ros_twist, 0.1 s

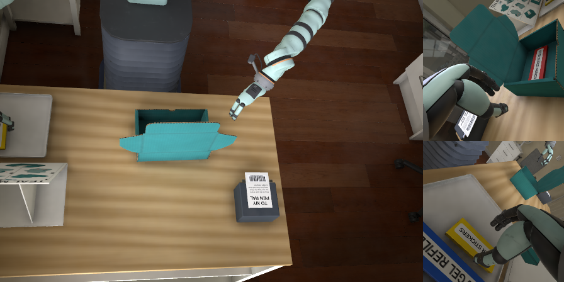R 500 -444 51, 0 0 -100, -9 100 0, 56, tips 13 5 105, 18 74 105, 4 74 105. L 481 270 153, 19 -18 -97, -72 65 -26, 25, tips 12 -20 105, 18 -58 105, 3 -58 105. Base. Camera 1066 -64 1221, -40 21 -89, 7 98 19

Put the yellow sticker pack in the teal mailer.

right_twist: {linear: {x: 0.011, y: 0.008, z: -0.005}, angular: {x: 0.00, y: 0.00, z: 0.00}}
right_gripper: {position: 0.056}
right_thumb: {thumb_x: 0.000, thumb_y: 0.000, thumb_z: 0.000}
right_index: {index_x: 0.000, index_y: 0.000, index_z: 0.000}
right_middle: {middle_x: 0.000, middle_y: 0.000, middle_z: 0.000}
left_twist: {linear: {x: 0.000, y: 0.000, z: 0.000}, angular: {x: 0.00, y: 0.00, z: 0.00}}
left_gripper: {position: 0.025}
left_thumb: {thumb_x: 0.000, thumb_y: 0.000, thumb_z: 0.000}
left_index: {index_x: 0.000, index_y: 0.000, index_z: 0.000}
left_middle: {middle_x: 0.000, middle_y: 0.000, middle_z: 0.000}
cmd_vel: {linear: {x: 0.000, y: 0.000}, angular: {z: 0.00}}
